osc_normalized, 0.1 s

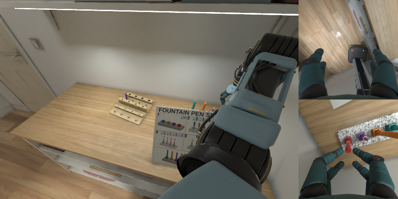R 124 -753 157, 0 1 -100, 97 25 0, 21, tips 18 -19 131, 19 18 131, -19 18 131, -19 -18 131. L 509 213 340, 0 0 -100, 0 -100 0, 112, tips 19 66 131, 19 -66 131, -19 -66 131, -19 66 131. Base. Head -46 41. Camera 111 -62 634, 52 -54 -66, -72 -70 0

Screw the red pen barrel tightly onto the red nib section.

[0.017, 0.017, 0.000, -0.003, -0.001, 0.345, 0.63, 0.000, 0.000, 0.000, 0.000, 0.000, 0.000, 0.000, 0.000, 0.000, 0.000, 0.000, 0.000, 0.000, 0.000, 0.000, 0.000, 0.000, 0.000, -1.00, 0.000, 0.000, 0.000, 0.000, 0.000, 0.000, 0.000, 0.000, 0.000, 0.000, 0.000, 0.000, 0.000, 0.000, 0.000, 0.000, 0.000]
